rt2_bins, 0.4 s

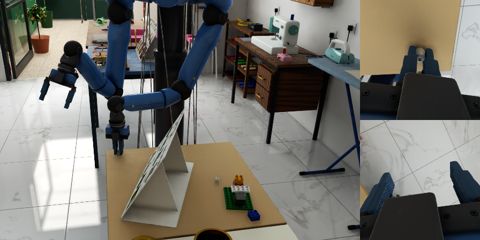R 428 -417 270, 47 -27 -84, -7 -96 27, 94. L 364 -182 20, 0 0 -100, 0 -100 0, 14. Base. Camera 1767 166 825, -91 -5 -41, -7 100 2

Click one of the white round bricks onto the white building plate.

0 128 128 128 128 128 128 0 138 136 182 119 123 121 255 128 128 128
